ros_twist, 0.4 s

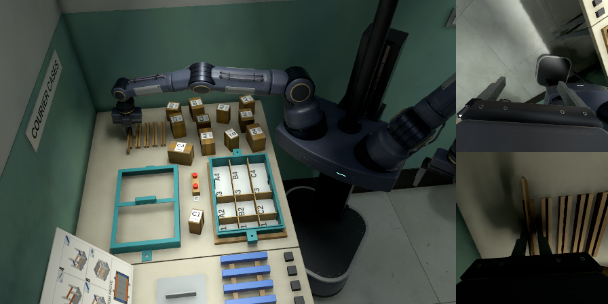R 398 -760 28, 5 -6 -100, -63 77 -7, 22. L 289 331 311, 0 0 -100, 0 -100 0, 110. Base. Camera 1108 196 1135, -56 -37 -74, -55 84 0

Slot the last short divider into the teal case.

right_twist: {linear: {x: 0.000, y: 0.000, z: 0.000}, angular: {x: -0.01, y: -0.01, z: 0.00}}
right_gripper: {position: 0.000}
left_twist: {linear: {x: 0.000, y: 0.000, z: 0.000}, angular: {x: 0.00, y: 0.00, z: 0.00}}
left_gripper: {position: 0.110}
cmd_vel: {linear: {x: 0.000, y: 0.000}, angular: {z: 0.000}}
